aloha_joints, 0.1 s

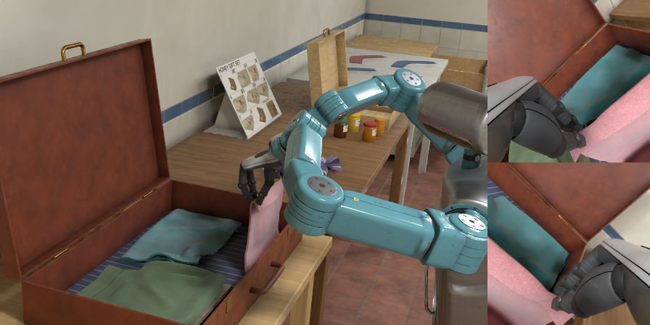R joints 139 27 -107 100 -100 70 -105, 601 -87 202, 5 0 -100, 100 2 5, 0, tips 16 35 126, 22 50 126, 6 49 124. L joints 120 30 -83 102 67 -90 71, 597 103 200, 5 0 -100, -100 -2 -5, 0, tips 16 -35 125, 21 -48 125, 8 -50 126. Torso joints 160. Base. Camera 64 1562 830, 34 -88 -33, -92 -38 6
[2.098, 0.531, -1.444, 1.781, 1.175, -1.563, 1.242, 0.00, 0.016, -0.035, 0.125, 0.021, -0.048, 0.125, 0.008, -0.050, 0.126, 2.432, 0.469, -1.873, 1.750, -1.739, 1.229, -1.837, 0.00, 0.016, 0.035, 0.126, 0.022, 0.050, 0.126, 0.006, 0.049, 0.124, 0.160, 0.000, 0.000, 0.000]

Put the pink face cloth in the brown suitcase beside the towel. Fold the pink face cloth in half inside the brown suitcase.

[2.075, 0.530, -1.459, 1.770, 1.125, -1.529, 1.241, 0.00, 0.020, -0.071, 0.107, 0.018, -0.026, 0.113, 0.005, -0.039, 0.119, 2.406, 0.461, -1.886, 1.731, -1.781, 1.201, -1.829, 0.00, 0.020, 0.074, 0.107, 0.018, 0.026, 0.113, 0.005, 0.040, 0.119, 0.160, 0.000, 0.000, 0.000]
